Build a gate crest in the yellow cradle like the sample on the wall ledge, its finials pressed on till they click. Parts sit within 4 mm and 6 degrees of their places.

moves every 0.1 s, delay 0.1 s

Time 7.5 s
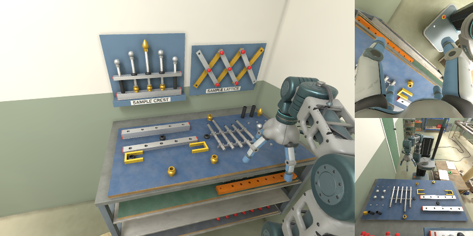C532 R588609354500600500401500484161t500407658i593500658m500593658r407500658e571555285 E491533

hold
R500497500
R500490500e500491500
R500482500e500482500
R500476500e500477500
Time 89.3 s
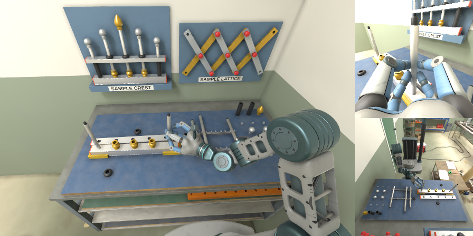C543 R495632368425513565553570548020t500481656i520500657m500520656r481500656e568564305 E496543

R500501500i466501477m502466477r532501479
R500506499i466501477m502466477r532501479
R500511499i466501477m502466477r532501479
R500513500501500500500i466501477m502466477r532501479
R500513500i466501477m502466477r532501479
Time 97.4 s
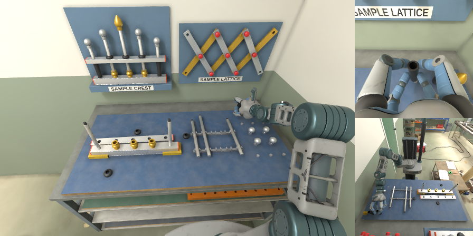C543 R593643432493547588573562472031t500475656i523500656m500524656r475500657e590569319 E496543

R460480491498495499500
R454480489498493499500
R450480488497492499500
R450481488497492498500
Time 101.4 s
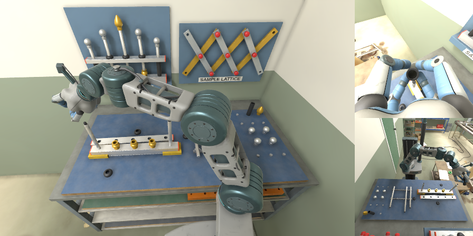C543 R407592365430561536571556543024t500478655i519500655m500520655r478500656e519559314 E496543

hold
R502500499499501498500
R503500499497501496500
R504500498495502493500
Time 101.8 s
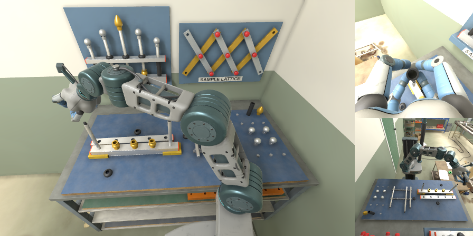C543 R408592365431563536572555542024t500478655i519500655m500520655r478500656e519559314 E496543

R505500498493503490500
R506500497491504487500t500501500i495500498m500496498
R508500497489505486500i494500498m500495498r507500497
R508500496489505485500t500502499i493500497m500494497r508500496
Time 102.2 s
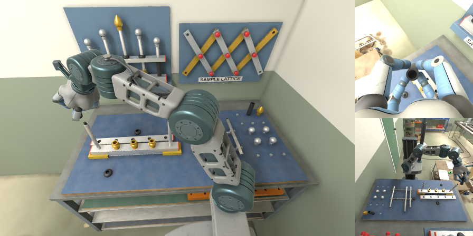C543 R410592364443576531582547532024t500478655i519500655m500520655r478500656e512560315 E496543

R508501496489505485500t500503499m500493497r509500496
R507501496491504486500i493500496
R506501497492503489500t500502499
R504500498494502492500
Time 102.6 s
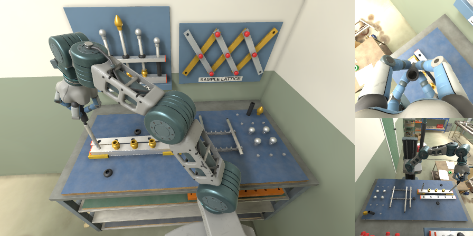C543 R414593361463591521592533520022t500479655i518500655m500520655r478500655e497563317 E496543

R504501500496502494500i493500497
R502501499
hold
hold
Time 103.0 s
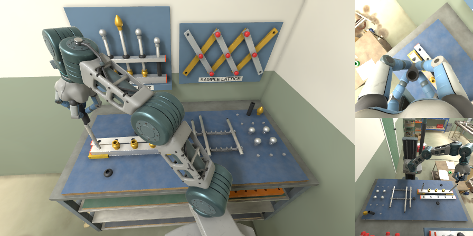C543 R415593361468593518594529518022t500479654i518500655m500520655r478500655e492562316 E496543

hold
R495501502500500499500
R491502504500500498500t500501500
R487505505499500498500
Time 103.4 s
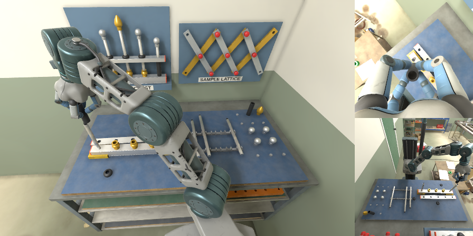C543 R414594362469594518595528518022t500479654i518500655m500520655r478500655e488563316 E496543

R487508506499500498500
R493509506
R496509502
R499508500
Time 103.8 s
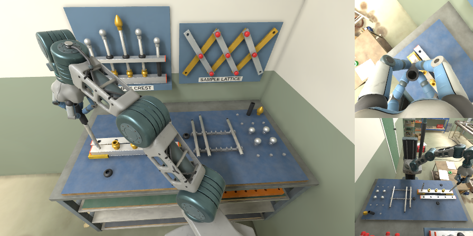C543 R410597364471594517595526517023t500478655i518500655m500520655r478500655e483565317 E496543

R500506500
R500506500
R500506500
R501507501
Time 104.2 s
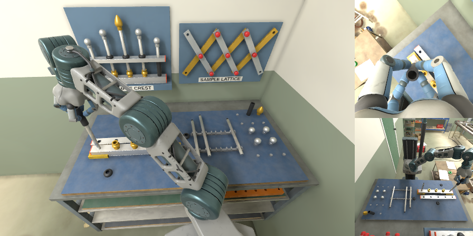C543 R410600364471594517595526517023t500478655i518500655m500520655r478500655e484566318 E496543

R500506500
R500504500
hold
hold
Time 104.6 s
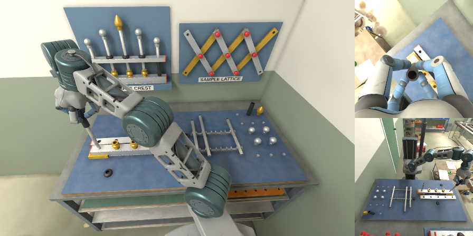C543 R410602364471594517595526517023t500478655i518500655m500520655r478500655e486567319 E496543

hold
R500505500
R500511500
R501517500
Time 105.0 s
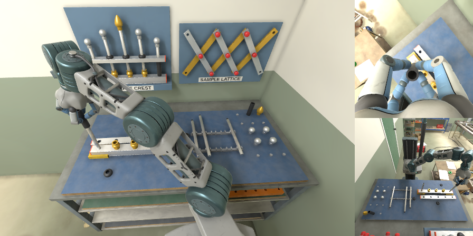C543 R410603364471594517595526517023t500478655i518500655m500520655r478500655e486568319 E496543

R501521500
R500524500
R500526500
R501527500502500503500
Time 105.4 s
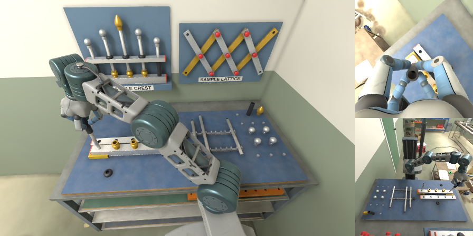C543 R410613364471594517595526517023t500478655i518500655m500520655r478500655e489572321 E496543

R501526500503500507500
R502524499504500508500
R502523499504500508500
R501523499504500507500t500502499
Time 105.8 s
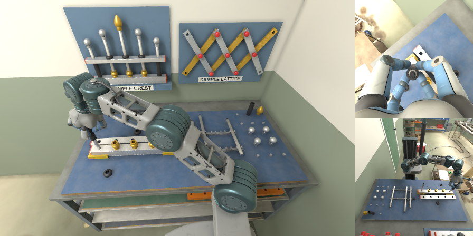C543 R410624364464591522593533519023t500478655i519500655m500520655r478500655e497576321 E496543

R501522500504500507500
R501520500503500507500
R501519499503500507500
R501516500503500506500
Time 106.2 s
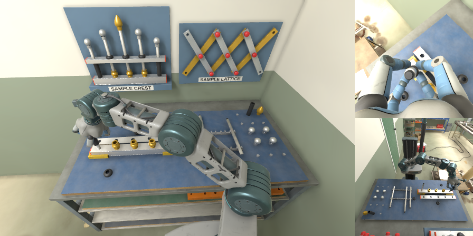C543 R410633364455586526589541520023t500478655i519500655m500520654r479500655e505578319 E496543

R500514500503499505500
R500513501m500494498
R500511501501500501500
R499508501i491500495m500495498
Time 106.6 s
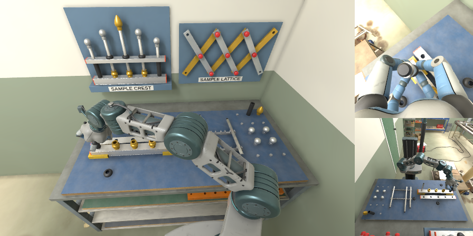C543 R410638364451582528587544522024t500477655i520500656m500520654r479500655e509579318 E496543

R499506501r508500497
R500504501
hold
hold
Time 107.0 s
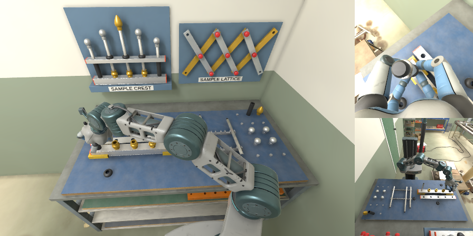C543 R410640364451582529587544522024t500477655i520500656m500520654r479500655e508580318 E496543

Rt500502499i495500498m500497499r504500499
R500502501t500501500i500500501m500500501r499500500
Rt500498500i502500500m500502500r498500500
R500501500t500496500i504500500m500504500r496500500
R500500500t500490500i512500500m500511501r490500501
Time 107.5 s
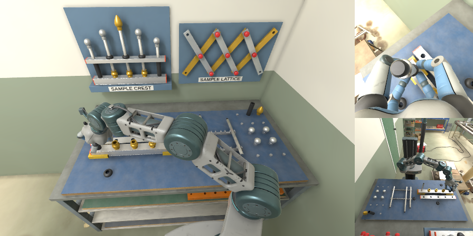C543 R410641364451582529587545522027t500476656i521500656m500521655r477500655e508580318 E496543

R500498500t500489501i513500500m500514502r488500501
R503493499t500492502i511500501m500511503r490500502
R506488496t500497501
R510482494
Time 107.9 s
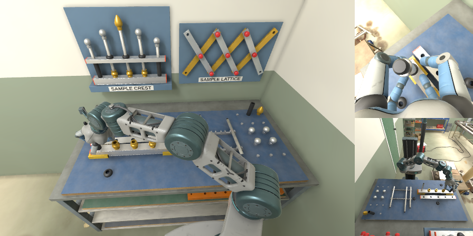C543 R411639364451582529587545522050t500465657i534500657m500533657r466500657e509579317 E496543

R512478493
R513476493m500501500
R513475493
R517472493
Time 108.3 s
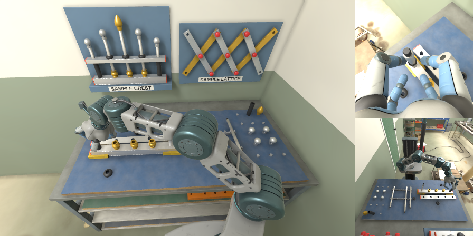C543 R416630361450582529587545522051t500465657i535500657m500535657r465500657e514574315 E496543

R523469494
R532467495t500499500
R539466498
R544468501e536485490
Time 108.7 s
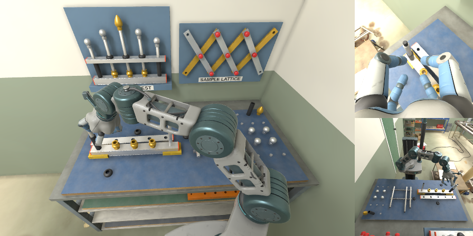C543 R429615358450582529587545522052t500464657i535500657m500535657r465500657e527565310 E496543

R547471504
R549476507499501499500
R550479509499502499500
R551483511499502499500
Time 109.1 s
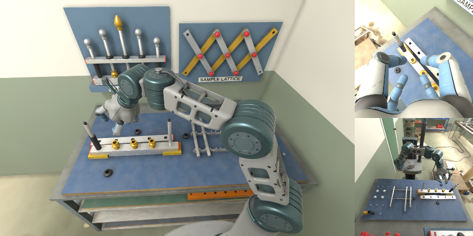C543 R450604361451582530587545521053t500464657i535500657m500536657r465500657e543559305 E496543

R552484512500502499500
R553487513500503499500
R553490514500504499500
R553493515501504500500
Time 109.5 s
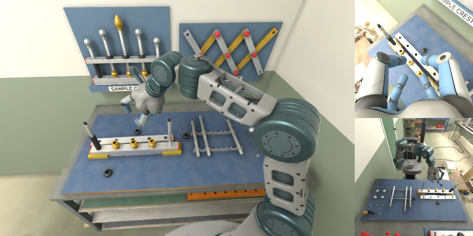C543 R469599365453582532588544518053t500464657i535500657m500536657r465500657e554556301 E496543

R552494515501504500500
R552496515502505500500
R553499516502506500500
R553501517503507500500e519500482
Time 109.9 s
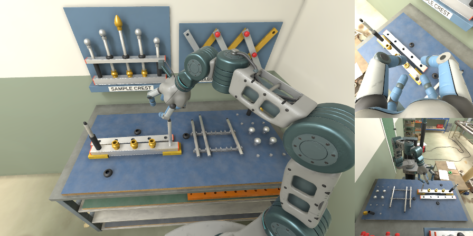C543 R491597372455581537589544513053t500464657i535500657m500536657r465500657e566553295 E496543

R552503517504508500500e516501482
R551505516505508501500
R551506517505509501500
R552509518506509502500
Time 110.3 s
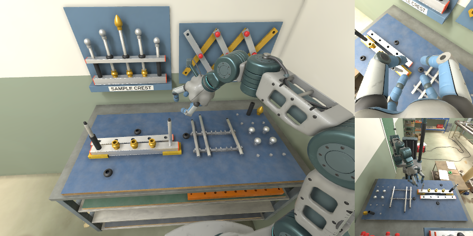C543 R514598379458578547589544506053t500464657i535500657m500536657r465500657e574553287 E496543

R551510518507510502500
R551512518507511502500
R550514518508511502500
R549516518509511503500
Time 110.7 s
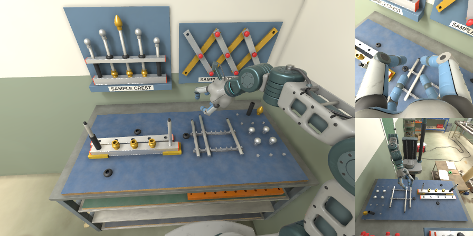C543 R535602387464571560588547497053t500464657i535500657m500536657r465500657e579552280 E496543

R549517518509512503500
R548518518509512503500
R548520518510512503500
R547522517511512504500e505509503
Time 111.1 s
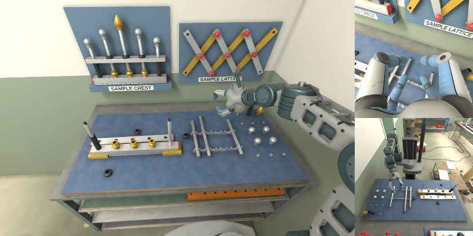C543 R556609395472561574585552489053t500464657i535500657m500536657r465500657e582553278 E496543

R546523518511513504500
R545524517511512504500
R544526519510512503500
R544528519510511503500
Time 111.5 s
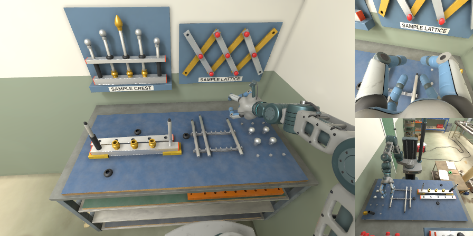C543 R576619403483547587579559483053t500464657i535500657m500536657r465500657e585557281 E496543

R543528518510511503500
R543530519510510503500
R541530519509509503500
R539530518508507503500
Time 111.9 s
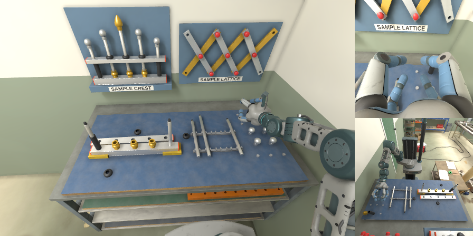C543 R595631411495534594573565480053t500464657i535500657m500536657r465500657e590564292 E496543

R536529518506505502500
R531526516503503501500e518529520
R525521514
R516514511
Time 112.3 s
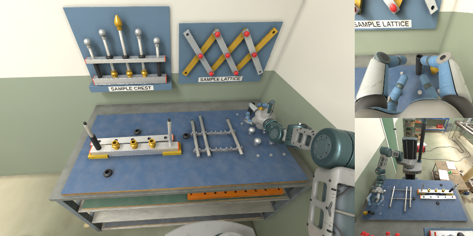C543 R610642418501528596570568480053t500464657i535500657m500536657r465500657e598576302 E496543

R508509510
R503505506
R501501501
hold
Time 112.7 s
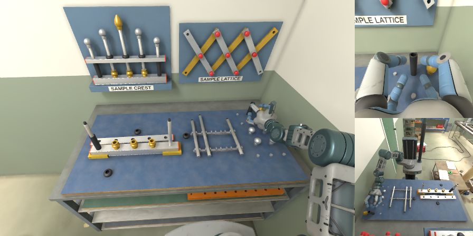C543 R614646422501528596570568480053t500464657i535500657m500536657r465500657e601581307 E496543

hold
hold
hold
R500502507
R499504514
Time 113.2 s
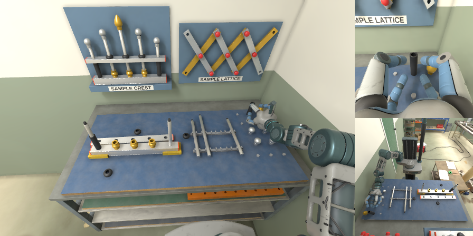C543 R613646422501528596570568480053t500464657i535500657m500536657r465500657e601581307 E496543

R499506522
R500506524
R500506522
R500505516500501499500
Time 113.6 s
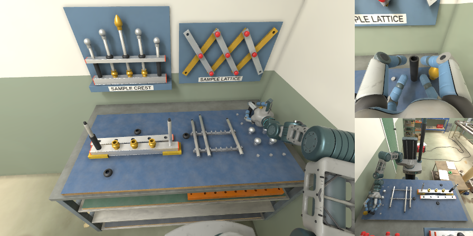C543 R613648430500528596570568480053t500464657i535500657m500536657r465500657e601584313 E496543

R500502508
hold
R500499500501500500500
hold
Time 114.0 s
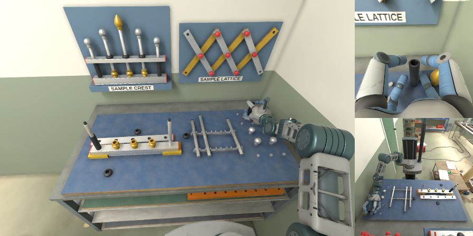C543 R613649434501528596571568479053t500464657i535500657m500536657r465500657e601587317 E496543

hold
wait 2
Rt500504500i496500500m500495500r505500500
hold
Rt500504500i496500500r505500500
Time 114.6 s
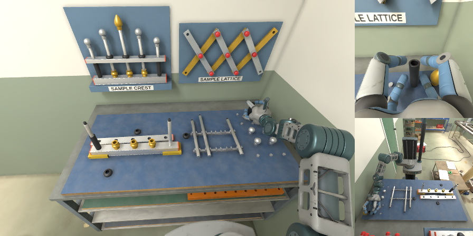C543 R613649434501527596571568480049t500466657i534500657m500534657r467500657e601587317 E496543

Rt500504500i496500500m500495500r505500500
Rt500504500i496500500m500495500r505500500
Rt500504500i496500500m500495500r505500500
Rt500504500i496500500m500499500r501500500
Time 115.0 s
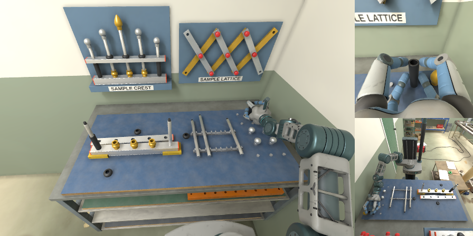C543 R613649434501527596571568480039t500471657i529500657m500529658r472500658e601587317 E496543

Rt500502500i496500500
Rt500502499i496500499m500494498r506500498
Rt500505497i491500496m500488495r512500495
Rt500508496i487500494m500484493r517500493
Rr515500494
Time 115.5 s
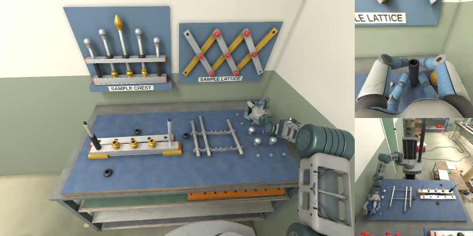C543 R613649434501527596571568480036t500473657i527500657m500527657r473500658e601587317 E496543

R500496500i489500495m500486495
R500490500t500506498m500487495
R497482499499499500500
R492477496499497500500
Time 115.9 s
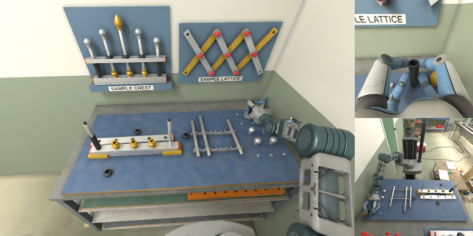C543 R613647434501527596571568480034t500474656i525500656m500526657r474500657e601585316 E496543

R483472491498495500500
R473470486498493500500e492479480
R464470483497491499500e489479476
R459472481497490499500
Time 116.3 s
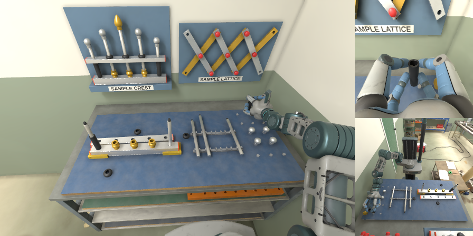C543 R604635430493530595572567484034t500474656i525500656m500526657r474500657e597576307 E496543

R457473480497489499500
R456475479496487500500
R455476479496486500500
R454477479497485500500
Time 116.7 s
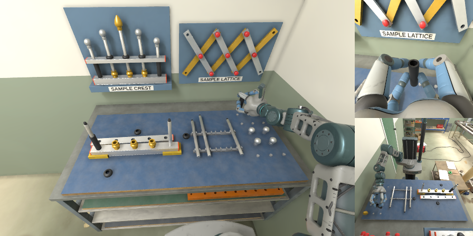C543 R588625422481534592575566492034t500474656i525500656m500526657r474500657e594569300 E496543

R454478479497485500500
R454478479497484500500
R454477480498483500500e495494489
R454478480498483501500
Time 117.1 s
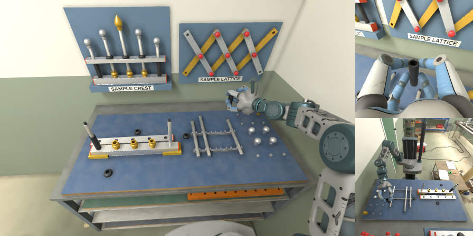C543 R568616413462538584576565505034t500474656i525500656m500526657r474500657e590563294 E496543

R455478479499483501500
R454479479499483501500
R454479479500484501500m499487495r514500494
R454479479500484501500m499487495
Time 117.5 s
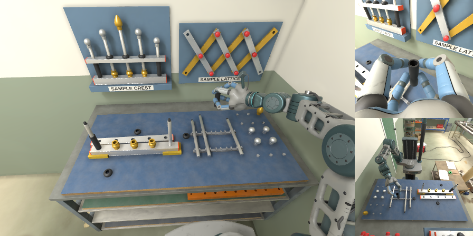C543 R548606403443539572572566522034t500474656i525500656m500526657r474500657e588560291 E496543

R454479478500484501500m499487495
R454481478500484501500m499487495
R455481477501485502500m498487495
R455481476502486502500m498487495e493501503
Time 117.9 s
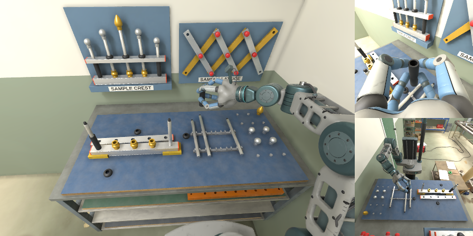C543 R526597392426538555563567539034t500474656i525500656m500526657r474500657e584558292 E496543

R455482475502486502500m498487494
R455484473501487502500m498487494
R456487473501489501500m498487494
R459491473502491501500m498487495
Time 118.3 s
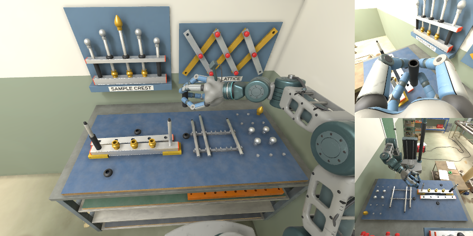C543 R507590381416535541553567552034t500474656i525500656m500526657r474500657e580557292 E496543

R466497474502492501500m498487495
R475504478501494501500m498487495
R484509485500496501500m498487494
R492511491m498487494
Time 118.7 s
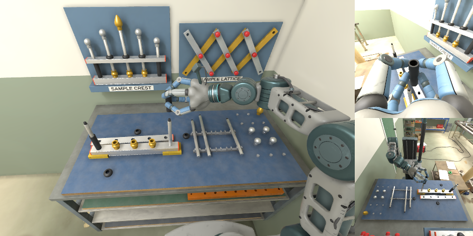C543 R494589372412533533547567558034t500474656i525500656m500526657r474500657e578556290 E496543

R497509496m498487494
R500505499m498487494r515500493
Rm498487494
Ri490500496m498487494
